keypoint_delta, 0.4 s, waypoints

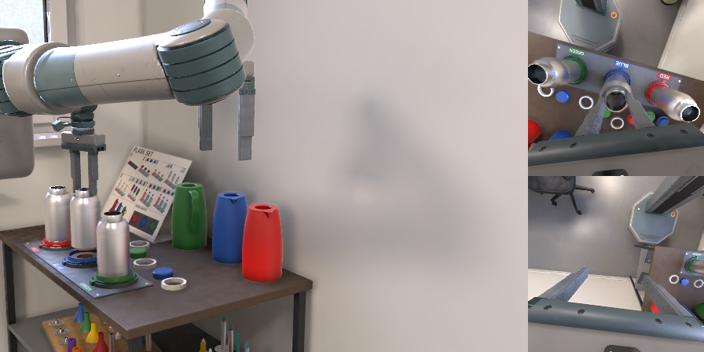R -72 180 1212, 0 100 0, -58 0 82, 128. L -514 402 1836, 0 100 0, -88 0 48, 50. Base. Camera 626, 0 19 98, 100 -2 0

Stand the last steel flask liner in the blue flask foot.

R501500500 L494501501509500495491501504 B500500500
